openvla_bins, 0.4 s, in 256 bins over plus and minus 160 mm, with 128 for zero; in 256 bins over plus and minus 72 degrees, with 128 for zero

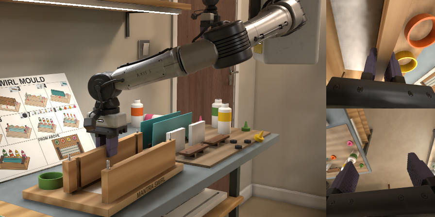R 222 -347 2068, 0 99 16, 56 -14 82, 94. L -148 112 1152, 0 98 18, -89 -8 45, 18. Base. Camera 388, 0 -99 -16

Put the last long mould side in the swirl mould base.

128 128 128 128 128 128 255 128 134 129 128 128 128 92 128 128 128
